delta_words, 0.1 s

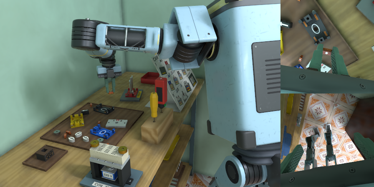R 496 271 1164, 0 100 1, 98 0 18, 110. L -165 453 1115, -2 100 -1, 96 2 27, 19. Base. Camera 572, -2 39 92, 100 4 0

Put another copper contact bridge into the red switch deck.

R right 0 tipaway 0 L right 31 up 15 away 57 cw 8 tipright 1 close 3 B500500500
